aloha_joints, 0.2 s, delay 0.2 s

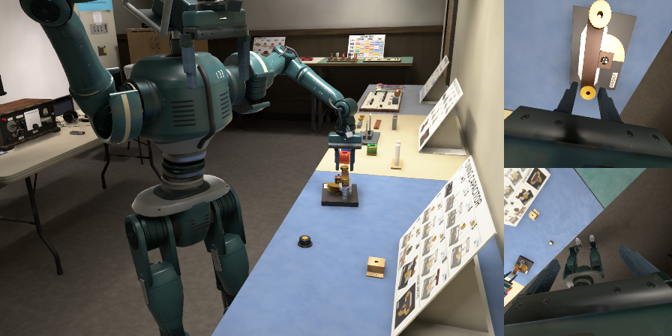R joints 152 27 -121 89 -38 96 -130, 393 -137 510, 0 0 -100, 0 -100 0, 110. L joints 77 123 -109 116 -96 60 117, 156 548 93, 1 -1 -100, -83 -56 -1, 38. Torso joints 498. Base. Camera 1083 -634 631, -73 60 -34, 65 76 -4
[1.347, 2.153, -1.896, 2.021, -1.676, 1.045, 2.036, 0.34, 2.653, 0.475, -2.112, 1.561, -0.662, 1.683, -2.275, 1.00, 0.498, 0.000, 0.000, 0.000]

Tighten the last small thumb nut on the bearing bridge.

[1.379, 2.163, -1.910, 2.023, -1.686, 1.060, 2.568, 0.00, 2.653, 0.474, -2.112, 1.558, -0.661, 1.684, -2.275, 1.00, 0.497, 0.000, 0.000, 0.000]
